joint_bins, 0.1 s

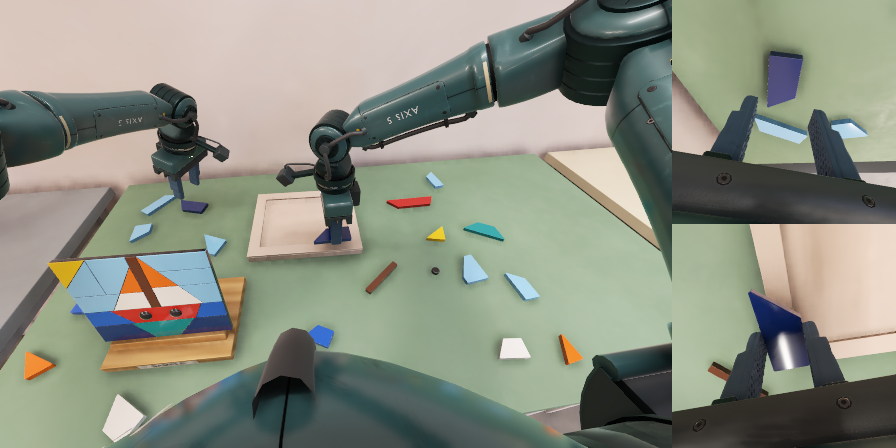R joints 113 14 -127 92 -65 61 -26, 466 -59 68, 0 0 -100, 100 1 0, 34. L joints 100 18 -125 47 -80 75 -87, 653 277 78, 13 30 -95, -91 40 0, 47. Torso joints 351. Base. Head -8 46. Camera 109 -12 460, 69 -10 -72, -14 -99 0

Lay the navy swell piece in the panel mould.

124 127 127 122 128 127 127 59 122 127 133 123 119 128 134 109 129 128 128 128 128 128
